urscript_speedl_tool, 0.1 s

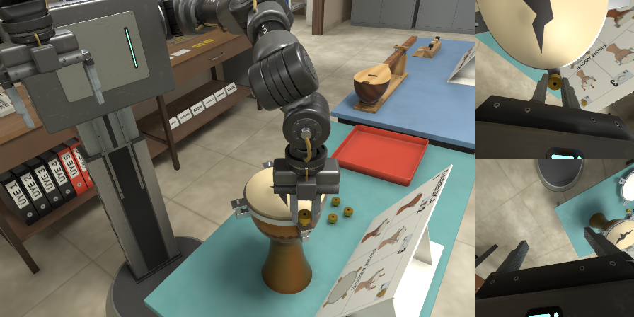R -330 235 539, 0 100 0, 80 0 60, 110. L 83 469 469, 0 100 0, 99 0 -12, 25. Base. Camera 780, -6 57 82, 100 10 0

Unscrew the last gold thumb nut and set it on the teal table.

speedl(in_tool([0.000, 0.000, 0.000, 0.00, 0.00, 0.00]), a=5) # right
rq_move(0) # right
speedl(in_tool([-0.002, -0.003, 0.000, 0.00, 0.01, -2.24]), a=5) # left
rq_move(207) # left
set_base([0.000, 0.000, 0.00])
